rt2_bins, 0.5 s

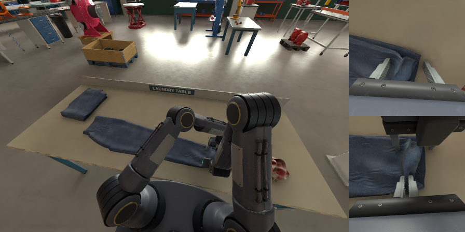R 345 -146 858, 44 -1 -90, 0 -100 1, 7. L 435 -174 841, -5 9 -99, 0 -100 -9, 78. Base. Head 11 49. Camera 50 15 1583, 64 13 -75, 20 -98 0

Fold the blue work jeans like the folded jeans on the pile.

0 128 128 128 128 128 128 244 128 131 126 130 127 128 113 128 128 128 128 128
